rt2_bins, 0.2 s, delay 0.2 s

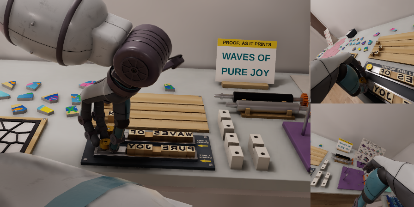R 774 -386 313, 0 0 -100, 100 0 0, 119, tips 21 -14 152, 30 130 154, 6 130 155. L 684 81 44, 1 -1 -100, -30 -95 1, 21, tips 21 -35 154, 34 -76 155, 10 -76 155. Camera 26 -273 502, 84 32 -45, 37 -93 5

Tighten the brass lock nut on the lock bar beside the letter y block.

0 128 128 128 128 128 128 0 128 128 128 128 128 128 128 128 128 128 128 128 127 128 91 247 129 122 127 127 128 127 127 133 127
